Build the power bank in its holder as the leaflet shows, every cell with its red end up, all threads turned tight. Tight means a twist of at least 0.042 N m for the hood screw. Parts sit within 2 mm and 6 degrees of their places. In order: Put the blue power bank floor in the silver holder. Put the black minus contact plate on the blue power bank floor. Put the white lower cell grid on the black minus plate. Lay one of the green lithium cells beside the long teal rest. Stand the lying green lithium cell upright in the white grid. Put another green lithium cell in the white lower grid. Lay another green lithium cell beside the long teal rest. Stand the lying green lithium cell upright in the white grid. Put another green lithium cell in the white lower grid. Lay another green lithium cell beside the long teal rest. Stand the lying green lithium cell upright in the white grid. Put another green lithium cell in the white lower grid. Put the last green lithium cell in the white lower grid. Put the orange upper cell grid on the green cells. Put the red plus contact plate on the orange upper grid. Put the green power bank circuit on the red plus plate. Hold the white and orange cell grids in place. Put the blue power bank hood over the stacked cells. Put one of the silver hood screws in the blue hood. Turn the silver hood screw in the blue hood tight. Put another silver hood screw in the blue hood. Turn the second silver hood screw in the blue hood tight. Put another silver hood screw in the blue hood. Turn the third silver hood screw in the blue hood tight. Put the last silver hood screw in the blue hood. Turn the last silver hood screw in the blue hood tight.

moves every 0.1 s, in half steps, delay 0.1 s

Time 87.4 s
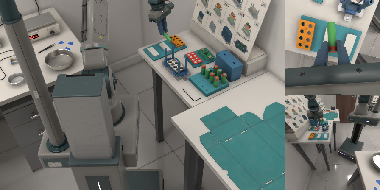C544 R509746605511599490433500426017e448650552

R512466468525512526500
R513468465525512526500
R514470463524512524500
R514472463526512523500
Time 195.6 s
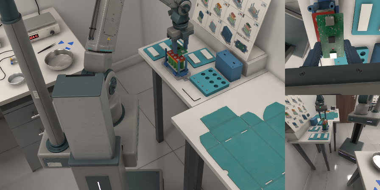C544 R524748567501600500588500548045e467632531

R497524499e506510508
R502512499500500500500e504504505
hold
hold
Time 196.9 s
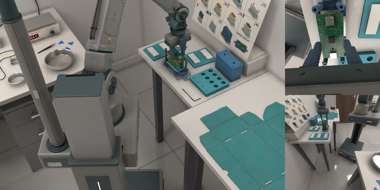C544 R523754567499600499588501548045e469634533

hold
hold
R500500500500500500510
R500500500500500500506
hold
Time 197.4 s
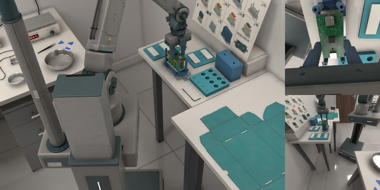C544 R523753567499600499588501548052e469634533

hold
R500496500
R497486504
R493482510
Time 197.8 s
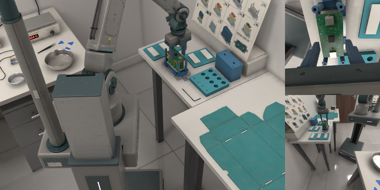C544 R523753567499600499588501548051e469633532

R490494516501500497500
R492506517
R496508511
hold
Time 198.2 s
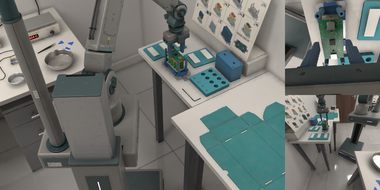C544 R521752570500600500588500548051e467634533

hold
R500516500
R500534500
R500552500
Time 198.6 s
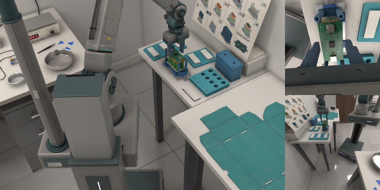C544 R521754570500600500588500548051e468635535

R500558500
R500550500
R500536500
R500518500
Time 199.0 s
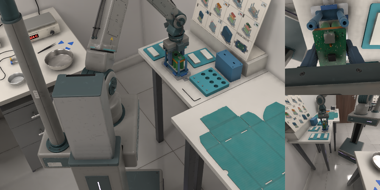C544 R521765570500600500588500548051e472640539

hold
R500500500502498499500
hold
R500500500500500500500
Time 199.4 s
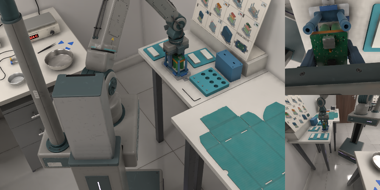C544 R521767570500600500587500549051e473641539

hold
hold
hold
R500502500
R500504500
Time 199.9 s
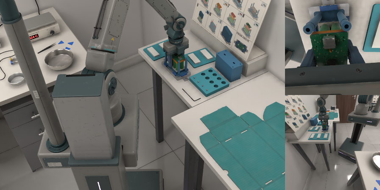C544 R521767570500600500587500548051e473641539

R500508500
R500510500
R500508500
hold
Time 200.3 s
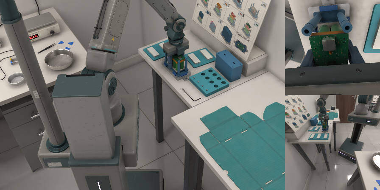C544 R521769570500600500587500549051e473642540

hold
R499500498500500500491
hold
R500500500
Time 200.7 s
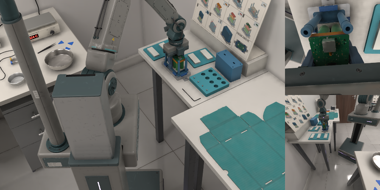C544 R521769570500600500587500549046e474642540

hold
hold
R499500498
hold
hold
R499500498
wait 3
R499500498500500500510
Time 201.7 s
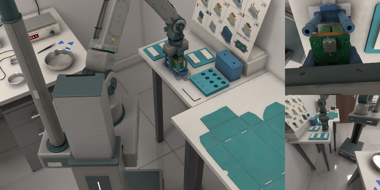C544 R521769570500600500587500549046e473642540

R499500498500500500507
hold
hold
R501492502
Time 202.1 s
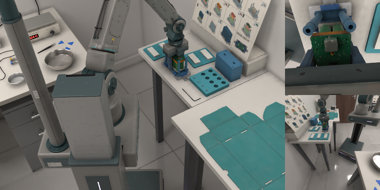C544 R521769569500600500587500549053e473641539

R501480502
R500464500e482484489
R500450500e475476483
R499442498e476472478
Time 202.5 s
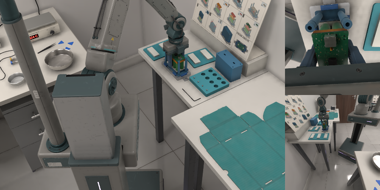C544 R521763570500600500587500549053e470638537

R500440500e480470476
R500450500e484476479
R500464500e489484485
R500478500e491492491
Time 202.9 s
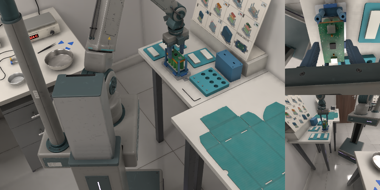C544 R521752569500600500587499549053e467633533

hold
hold
hold
R510492498
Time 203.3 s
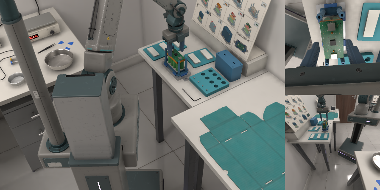C544 R521750569500600500587500549053e466633532

R522482496500502500503
R547478491
R569480488500502500504
R590486485500502500500
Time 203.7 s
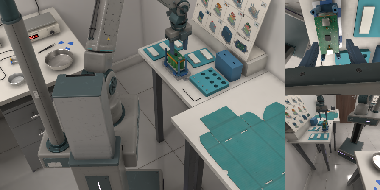C544 R528747568500600500588500548060e470633531

R598492483500504500504
R602496481
R602500483500502500500e562538509
R602504483500502500500e563544508
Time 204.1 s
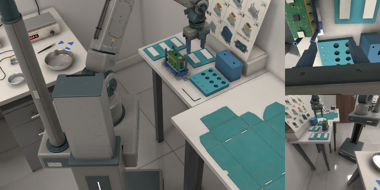C544 R548745565500600500589500546064e483640533

R601506484502504499500e566548504
R600510482
R594514483500504500503
R579520485
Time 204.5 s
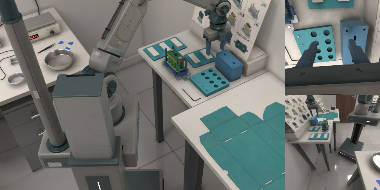C544 R570747562500600500590500544064e497651533

R561522489
R537522494501500497500
R517522499501502497503
R504514500
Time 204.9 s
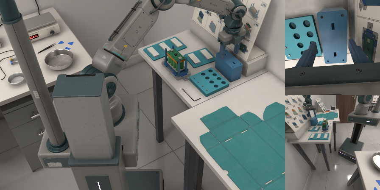C544 R581751560500600500590500543067e505658533

hold
hold
hold
hold
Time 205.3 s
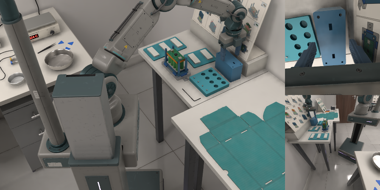C544 R581753560500600500590500543067e505658533

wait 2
R500510500
R500520500
R500526500
R500522500
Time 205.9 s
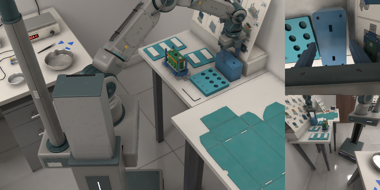C544 R581756560500600500590500543067e506660533

R500514500
hold
hold
hold
R498498501500500500460
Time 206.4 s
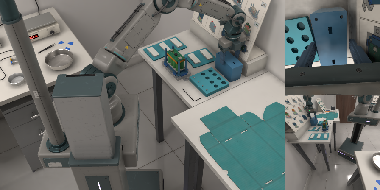C544 R581758560500600500590500543067e506661533

R498498501500500500460
R500500500500500500460
R500500500500500500490
R500492500500500500490
R500478500500500500490
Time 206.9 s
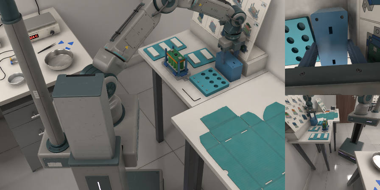C544 R581758560500600500590500543057e506660533

R500458500
R497438499
R481428502500498500500
R455428508e453446498
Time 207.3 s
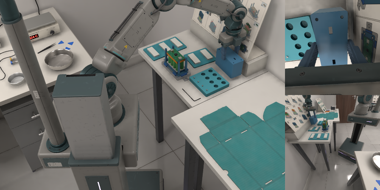C544 R581748560500600500590500543057e503654531

R429436513500496500500e435438502
R410448515
R401458515
R398466517498498501500
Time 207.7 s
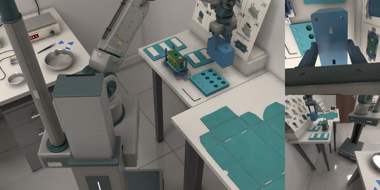C544 R565736563501600501589499545057e488641530

R397472520499496503500
R395476520499496503500
R394482519500496500500
R394488519500496500500e430464482
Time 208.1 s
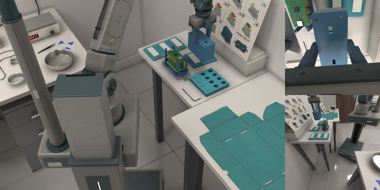C544 R543730566500600500588500547057e473630526

R404494516
R419502516498498501500
R443512511
R468518506
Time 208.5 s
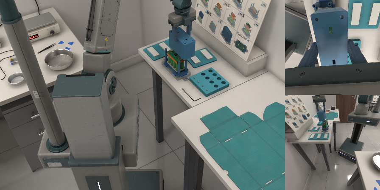C544 R524729569501600500587500549057e463626523

R486516502501498502500
hold
hold
hold
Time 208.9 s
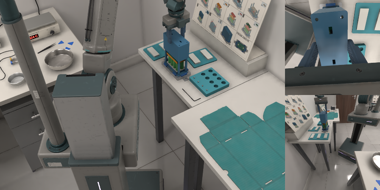C544 R521732570500600500587500549057e462626524

R500502500
R498504501
R498506501
R498508501
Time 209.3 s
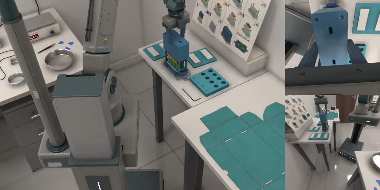C544 R521733570500600500587500549057e463626524

R499510498
R499508498
R500504500
R500500500
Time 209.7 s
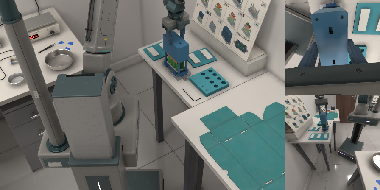C544 R521734570500600500587500549057e463627525

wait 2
R500508500
R500520500
R500536500
R498552501
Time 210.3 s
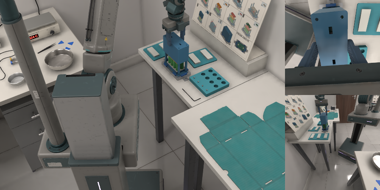C544 R521736570500600501587499549057e464627525

R497568504496500500500
R499558503
R498542501
R498530501
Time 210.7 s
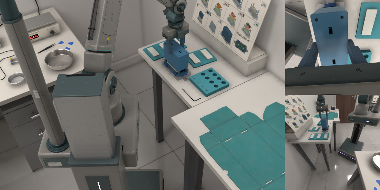C544 R521749570500600499587500549057e467632532

R499516503
R498506501
hold
hold
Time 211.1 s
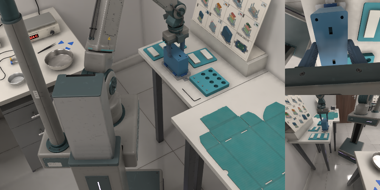C544 R521752570501600499587500549057e467633533

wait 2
R499500503
R499504503
R499508503
R498508501
R498506501
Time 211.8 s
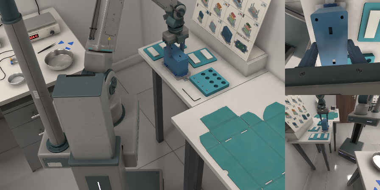C544 R521753570501600499587500549057e468634533

hold
hold
R499492503
R499478503
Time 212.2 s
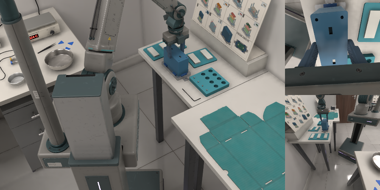C544 R521752570501600499587500549057e468634533

R498462501e485486487
R498452501e483482482
R499448503
R499450503
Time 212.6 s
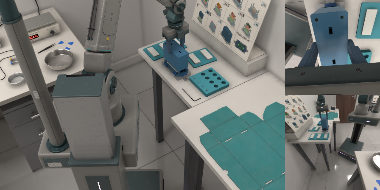C544 R521744570501600499587500549057e464630529

R498450501
R498452501
R501458502
R501470502
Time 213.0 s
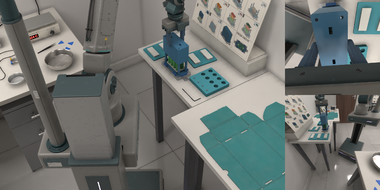C544 R521734570501600499587500549057e462627525

R500484500
hold
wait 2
R500500500
R500502500497502499500
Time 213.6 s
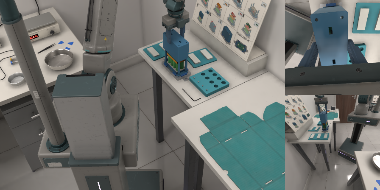C544 R521732570500600499587500549057e462626524

R502506499495502498500
R500508500
R500510500
hold
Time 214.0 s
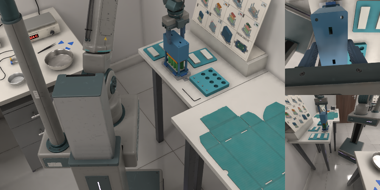C544 R521734570501600497588500548057e462627526

hold
hold
R500512500
R500526500
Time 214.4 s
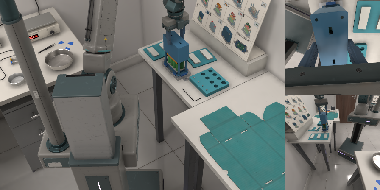C544 R521735570501600497588500548057e462627526

R500542500
R499552498
R500554500
R500552500
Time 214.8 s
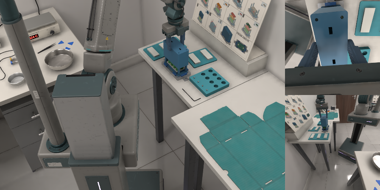C544 R521745570501600497588500548057e465631530

R500540500
R499528498
R500512500
hold
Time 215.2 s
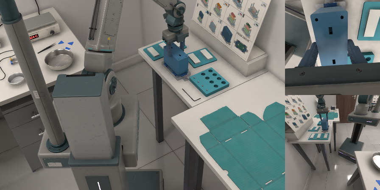C544 R521752570501600497588500548057e467634533

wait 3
R500500500
R500504500e496502506
R500508500e497504508
R500508500
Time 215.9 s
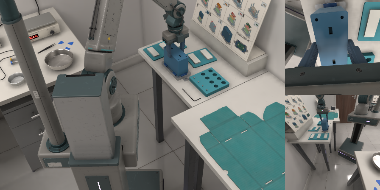C544 R521753570501600497588500548057e467634534

hold
R500502500
hold
hold
R500500500500498500510
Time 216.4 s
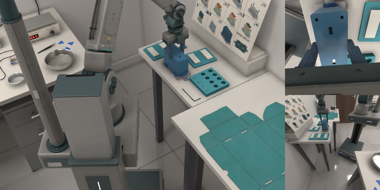C544 R521753570501600497588500548057e467635534

R500500500500498500509
R499500498500500500500
hold
R500496500
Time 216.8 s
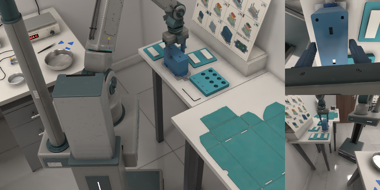C544 R521753570501600497587500549066e467635534

R500484500
R500472500500498500500
R501460497500494500500
R508458489500486500487
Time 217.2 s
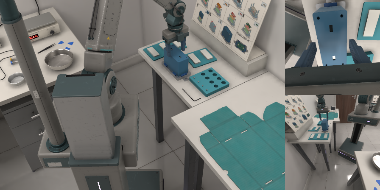C544 R521748569501600497586500550066e466632532

R522460476503476501500
R534472460501468502474
R543490451501466502500
R544510448500464500482
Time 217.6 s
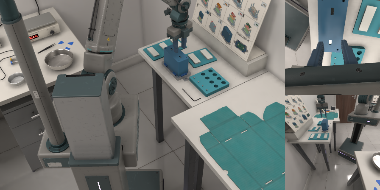C544 R528742562501600499574500567035e470628525

R544524448500464500500
R541536450501464502497
R537546456503464501500
R533554462502464499500
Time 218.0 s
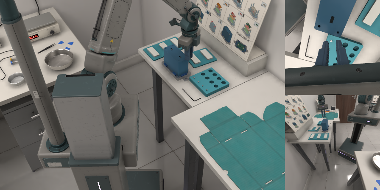C544 R537749552501600500554500584014e479630522

R524560471500466500500e545526506
R518560481500468500500e542528509
R511556490501474502500e537526509
R505546496501482502500
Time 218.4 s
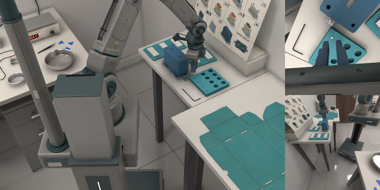C544 R541762548500600500533500594014e489636523

R502536499
R498524501
hold
hold
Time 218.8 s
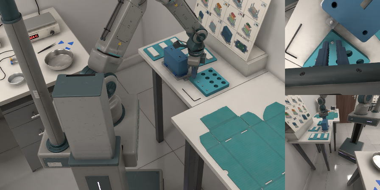C544 R541767548500600500530500595014e492639525

R500500500
hold
hold
hold
R500506500
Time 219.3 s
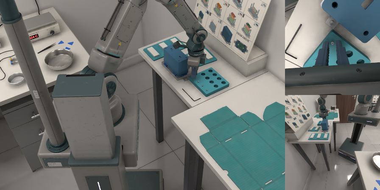C544 R541767548500600501530500595014e492639525

R500512500
R501514502
R501512502
R500508500
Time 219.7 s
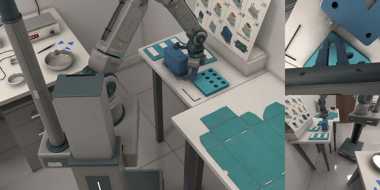C544 R541770548500600501530500595014e493640525

hold
hold
hold
R500500500500500500486
hold
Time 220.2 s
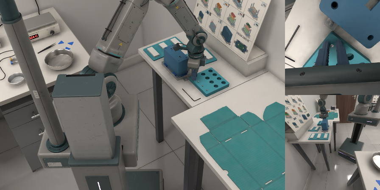C544 R541770548500600501530500595014e493641526

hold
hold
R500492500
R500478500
